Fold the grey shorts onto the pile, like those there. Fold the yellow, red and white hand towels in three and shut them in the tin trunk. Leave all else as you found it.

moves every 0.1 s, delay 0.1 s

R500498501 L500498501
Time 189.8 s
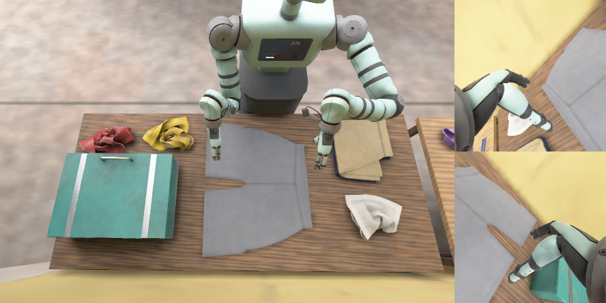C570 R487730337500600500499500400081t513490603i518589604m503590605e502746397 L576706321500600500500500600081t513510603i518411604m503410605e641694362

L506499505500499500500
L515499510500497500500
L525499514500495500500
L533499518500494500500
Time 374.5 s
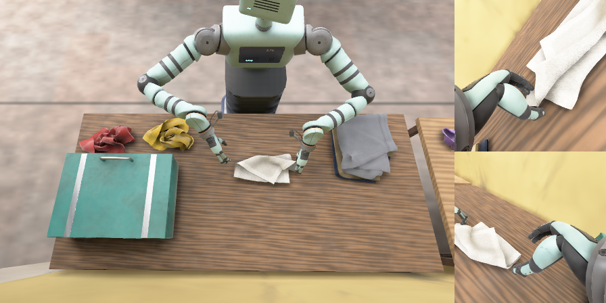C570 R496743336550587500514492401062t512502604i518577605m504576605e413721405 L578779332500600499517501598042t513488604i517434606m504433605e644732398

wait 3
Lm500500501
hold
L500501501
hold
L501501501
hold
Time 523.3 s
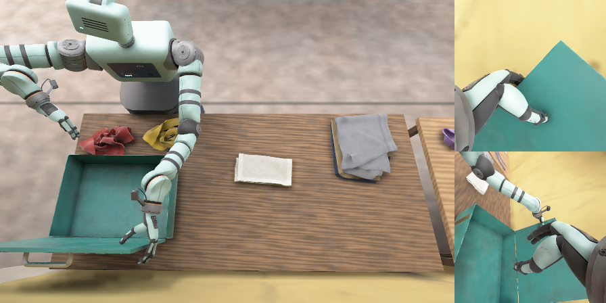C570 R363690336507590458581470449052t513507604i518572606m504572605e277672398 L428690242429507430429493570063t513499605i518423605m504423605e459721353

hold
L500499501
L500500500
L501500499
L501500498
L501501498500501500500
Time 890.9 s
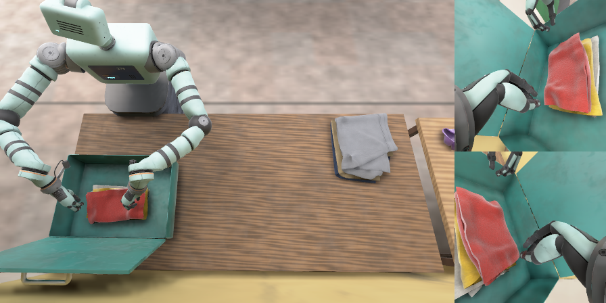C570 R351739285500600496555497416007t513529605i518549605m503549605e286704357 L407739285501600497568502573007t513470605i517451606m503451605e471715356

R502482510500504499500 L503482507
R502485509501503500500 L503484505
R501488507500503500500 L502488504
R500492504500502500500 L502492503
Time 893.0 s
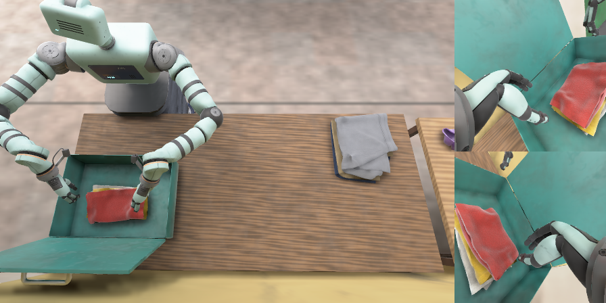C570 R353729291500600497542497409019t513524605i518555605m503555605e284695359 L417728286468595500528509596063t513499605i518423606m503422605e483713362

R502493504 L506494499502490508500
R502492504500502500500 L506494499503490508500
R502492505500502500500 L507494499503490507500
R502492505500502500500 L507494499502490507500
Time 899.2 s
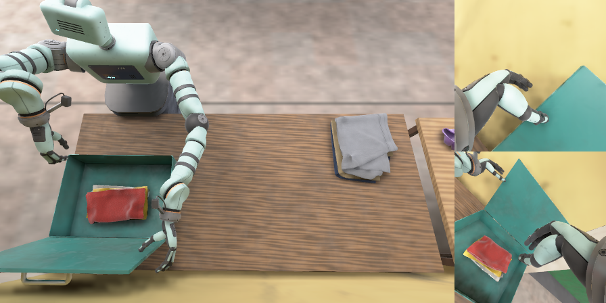C570 R378668310500600500500500400019t513524605i518555605m503555605e316651366 L440693236429507430430492571063t513499605i518423606m503422605e467711353

L485497503
L486498503
L486498502e493498497
L485498502500500499500
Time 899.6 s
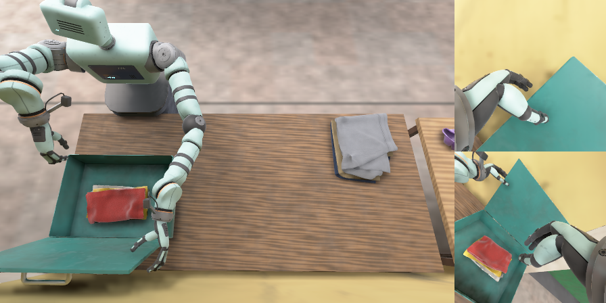C570 R378668310500600500500500400019t513524605i518555605m503555605e316651366 L434692236429507430430492571063t513499605i518423606m503422605e465711352

L486498503
L487498503
L488499502
L490498502
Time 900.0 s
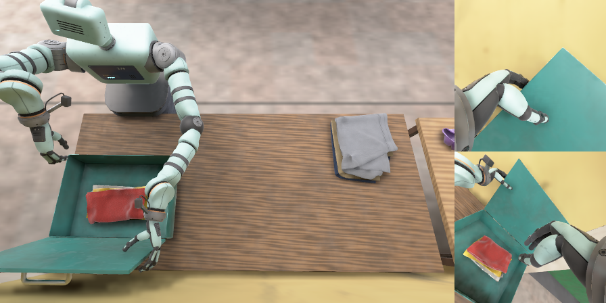C570 R378668310500600500500500400019t513524605i518555605m503555605e316651366 L429692237429507430430493571063t513499605i518423606m503422605e462712352

L492498502
hold
hold
hold
hold
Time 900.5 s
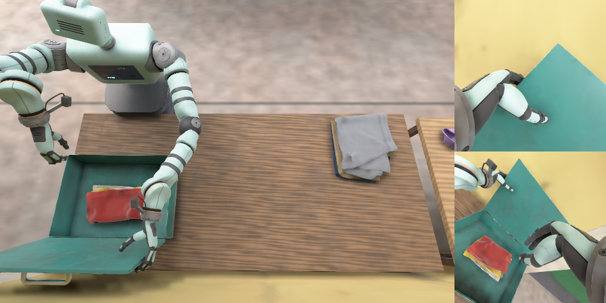C570 R378668310500600500500500400019t513524605i518555605m503555605e316651366 L427692237429507430430493571064t513499605i518422606m503422605e461712351

L498497506
L498496509
L498496512i500501500
L498496515500500500500
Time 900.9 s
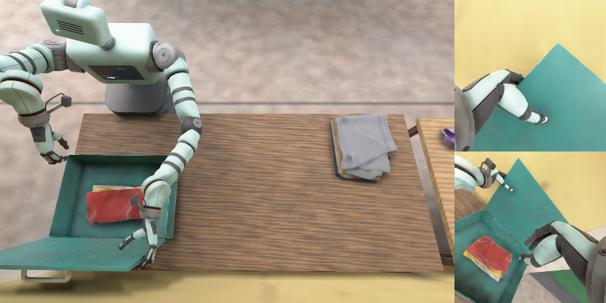C570 R378668310500600500500500400019t513524605i518555605m503555605e316651366 L427692239429508430430493571064t513499605i518422605m503422605e463714352

L499496516
L499496515i500502500
L498497515
L499497515i500502500
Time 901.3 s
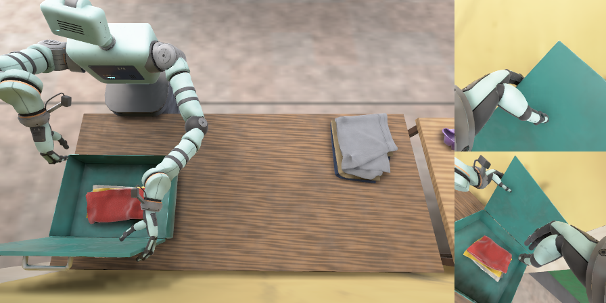C570 R378668310500600500500500400019t513524605i518555605m503555605e316651366 L427691245429508430430493571064t513499605i518422605m503422605e467718355

L499497515e508504505
L498498515e508504505
L498498516e507505505
L499498515
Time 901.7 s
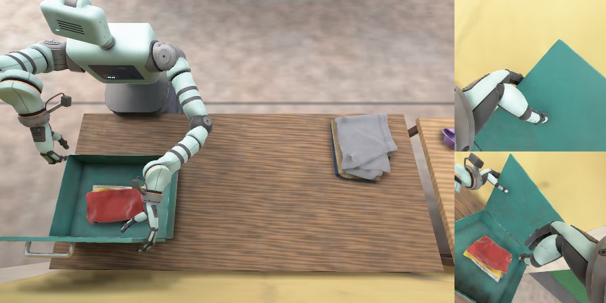C570 R378668310500600500500500400019t513524605i518555605m503555605e316651366 L427691251429507430430493571063t513499605i518423605m503422605e471720357

L499498514
L499499512
L498499510
L499499508
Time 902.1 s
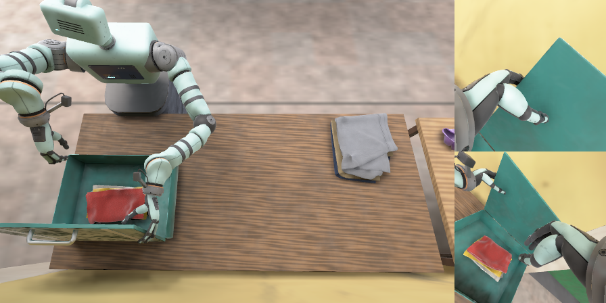C570 R378668310500600500500500400019t513524605i518555605m503555605e316651366 L427691256429508430430493571063t513499605i518423605m503422605e474723359

L499499505
hold
Li500499500
hold
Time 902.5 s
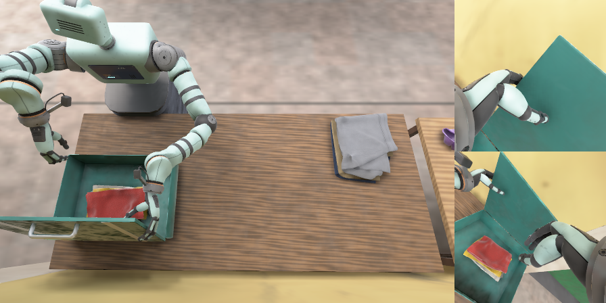C570 R378668310500600500500500400019t513524605i518555605m503555605e316651366 L427691257429508430430493571063t513499605i518424605m503422605e475723360

hold
hold
L499498501
L500498500
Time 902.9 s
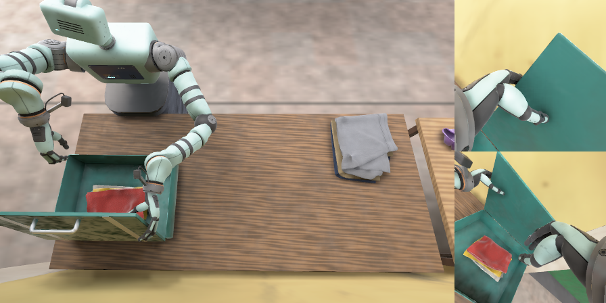C570 R378668310500600500500500400019t513524605i518555605m503555605e316651366 L427691257429508430430493571064t513499605i518423605m503422605e475723360

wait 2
L499498501
Lt500499500
L499498503
L499498506
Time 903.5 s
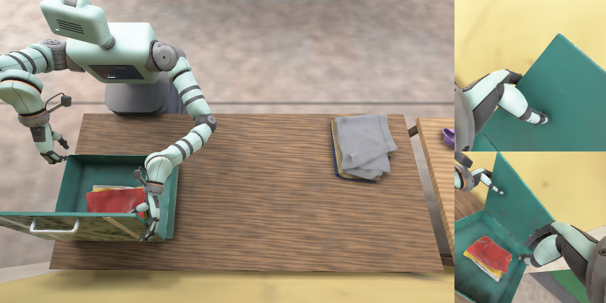C570 R378668310500600500500500400019t513524605i518555605m503555605e316651366 L427691257429508430430493571064t512499605i518423605m503422605e475723360

L499498510
L499499513
R499498502 L499499515
L499499515
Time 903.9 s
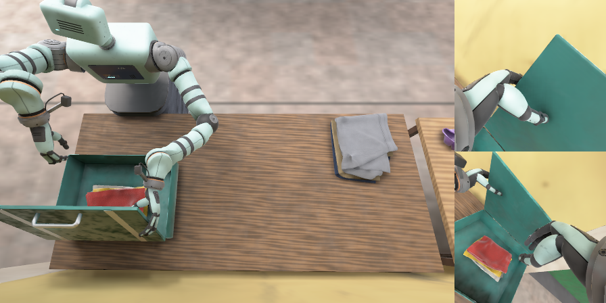C570 R378668310500600500500500400019t513524605i518555605m503555605e316651366 L427691261429508430430493571064t512499605i518423605m503422605e476725361

L499500514
L499501513e506503505
L499502513e506503505
L499502514e505505505
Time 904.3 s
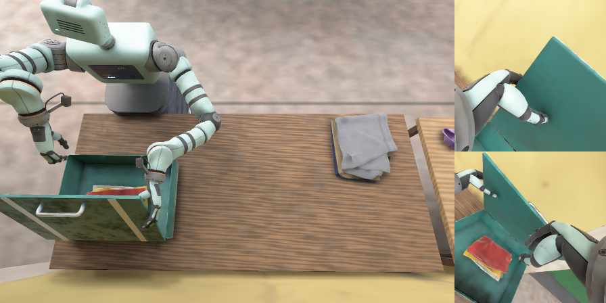C570 R378668310500600500500500400019t513524605i518555605m503555605e316651366 L427693268429508430430493571064t512499605i518423605m503422605e480727365

L499502514t501499500e504506505
L499503513e504506505
L499503513e504505505
L499504513t502499500e503506506
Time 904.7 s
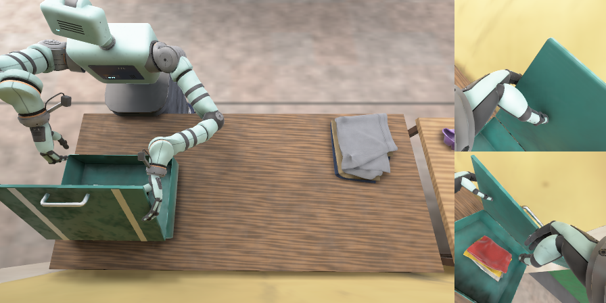C570 R378668310500600500500500400019t513524605i518555605m503555605e316651366 L427695273429508430430493571064t512499604i518423605m503422605e483730367

L499503513500500501500e503506506
L499504513
L499504512
L499503511e499509504
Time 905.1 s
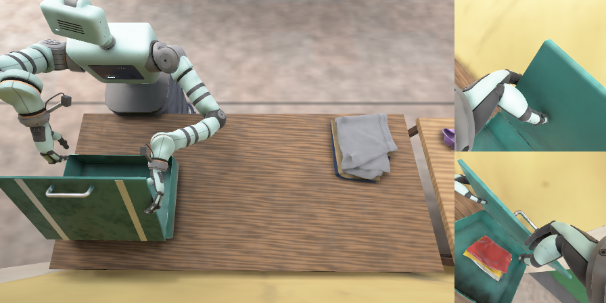C570 R378668310500600500500500400019t513524605i518555605m503555605e316651366 L427697279429507430430492571064t512499604i518423605m503422605e485733371

L498503509e496511503
L498502507t502498500e495511502
L499501505t503498500e495508501
hold
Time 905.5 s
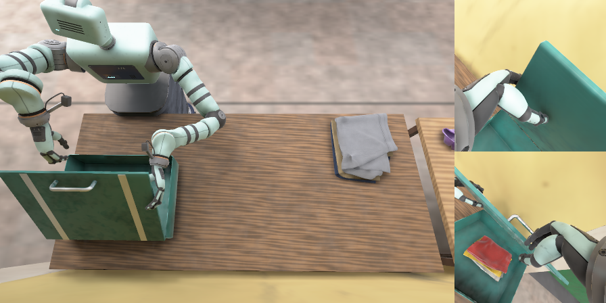C570 R378668310500600500500500400019t513524605i518555605m503555605e316651366 L427699281429507430430492571064t512499604i518423605m503422605e483737372

hold
hold
R500499496
R500499490
R501499486499501500500 L499498501
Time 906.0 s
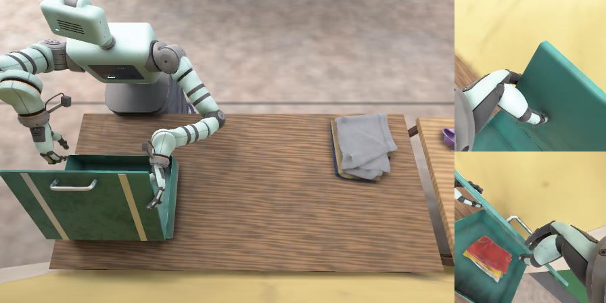C570 R378668309500600501500501400019t513524605i518555605m503555605e318652365 L427699282429507430430492571064t512499604i518423605m503422605e483738372

R502499482 Lt503498501
R502500481
R501501482
R501501483
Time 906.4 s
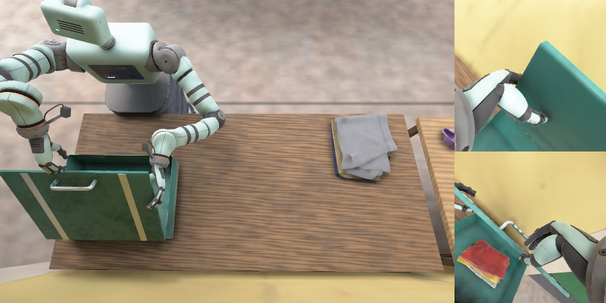C570 R379668300499600500499500400019t513524605i518555605m503555605e324655363 L428699282429507430430492571064t513499605i518423605m503422605e483738372

R502503483
R501505484
R501506485
R500505489
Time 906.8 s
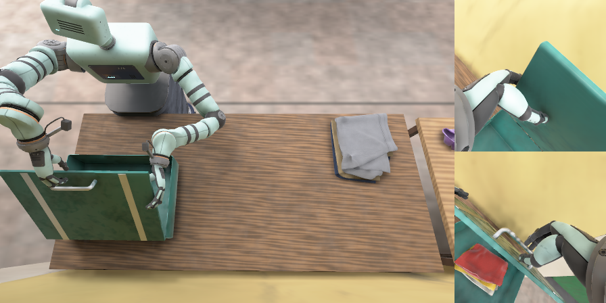C570 R380670292500600500499500400019t513524605i518555605m503555605e331658361 L428699282429507430430492571064t513499605i518423605m503422605e483738372

R500504493 Lt503497500
R499502497
hold
hold
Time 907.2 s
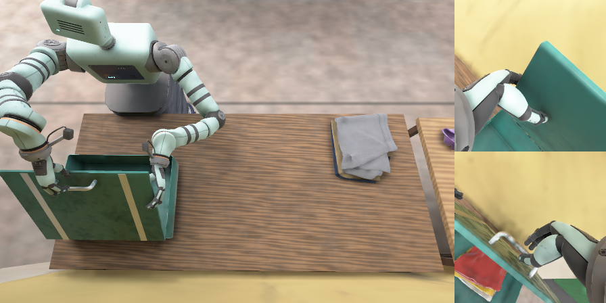C570 R381672289500600500499500400019t513524605i518555605m503555605e333659361 L427699282429507430430492571064t513499604i518423605m503422605e483738372

hold
R499499500t500498500i500502500m500502500
R499501498
R499502497500500499500i500501500
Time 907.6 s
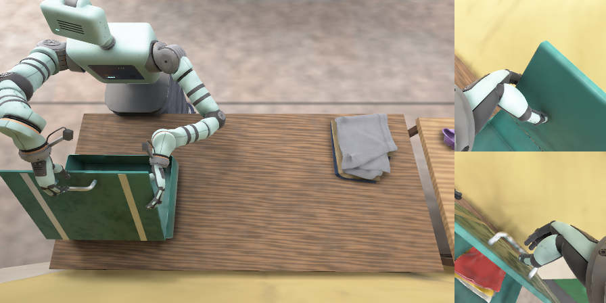C570 R381672288500600500499500400021t512523605i518557605m503557605e334660361 L427699282429507430430492571063t513498604i518423605m503422605e483738372

R499503497
R499504497
R499504498 Lt502498501
R498504499
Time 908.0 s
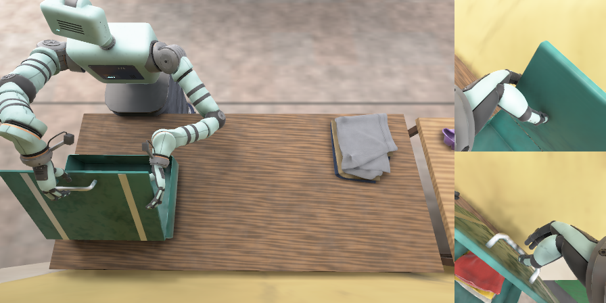C570 R381675286500600500499500400022t512522605i518557605m503557605e335661360 L427699282429507430430492571064t513499604i518423605m503422605e483738372

R498504500
R498505500
R498506501
R499506501 Lt502498500
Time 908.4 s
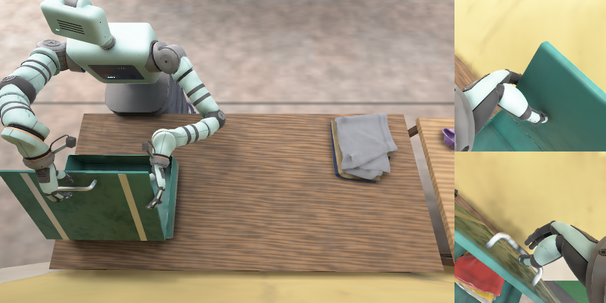C570 R381677285500600500499500400022t512522605i518557605m503557605e333662359 L428699282429507430430492571064t513499605i518423605m503422605e483738372

R499505501
R499503502
R498502502
Lt502498500
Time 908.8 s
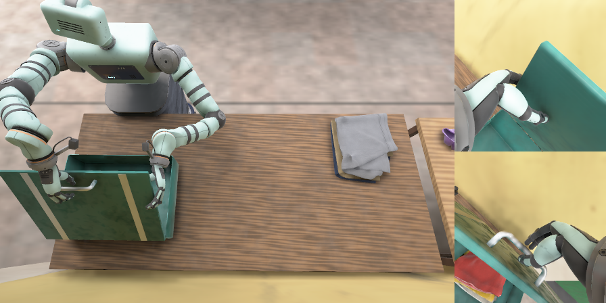C570 R381680285500600500499500400022t512522605i518557605m503557605e332663358 L427699282429507430430492571064t513499605i518423605m503422605e483738372

hold
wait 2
R499501502500499500500
R499503502
R498503502
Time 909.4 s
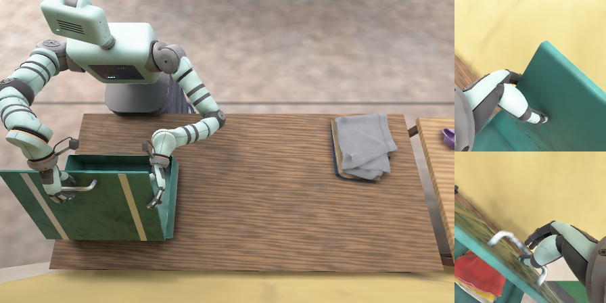C570 R381680285500600500499500400022t512522605i518557605m503557605e331664358 L427699282429507430430492571064t513499605i518423605m503422605e483738372

R498503502
R498504502
R498503501
R499501501 Lt503498500
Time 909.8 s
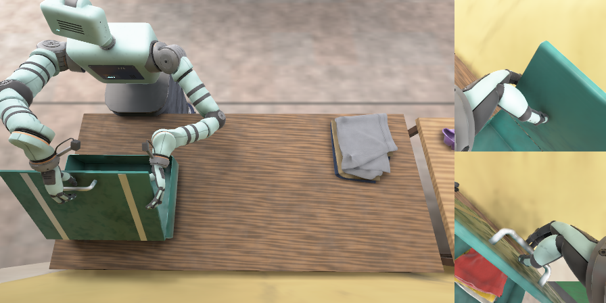C570 R381683285500600500499500400022t512522605i518557605m503557605e330665357 L427699282429507430430492571064t513499604i518423605m503422605e483738372

hold
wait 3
Lt502498500
R499498503
hold
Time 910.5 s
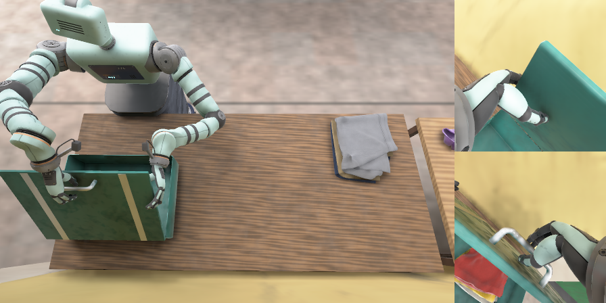C570 R381683285500600500500500400022t512522605i518557605m503557605e330665357 L427699281429507430430492571064t513499604i518423605m503422605e483738372

hold
R498499502
hold
Rt500504500i500497500m500497500
Rt500506500i500495500m500495500 Lt502498501
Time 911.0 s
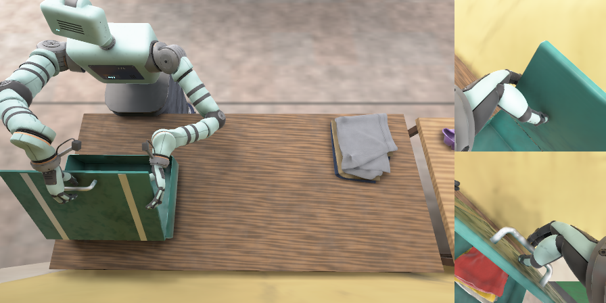C570 R381683285500600500500500400022t512522605i518557605m503557605e329665357 L427699281429507430430492571064t513499604i518423605m503422605e483738372

Ri500495500m500495500
Rt500505500i500495500m500495500
Rt500505500i500495500m500495500
Rt500505500i500495500m500495500
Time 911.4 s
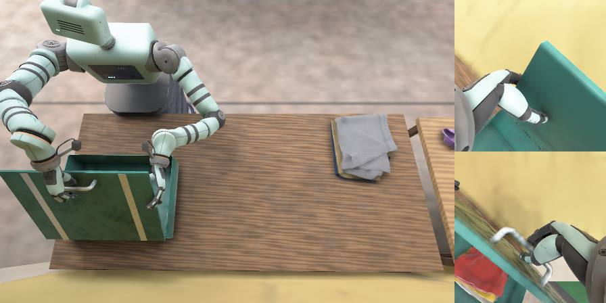C570 R381683285500600500500500400010t513528605i518551605m503551605e329665357 L428699282429507430430492571064t513499605i518423605m503422605e483738372

Rt500505500i500495500m500495500
Rt500505500i500494500m500495500
Rt500505500i500494500m500495500
Rt500504498i500497498m500499499
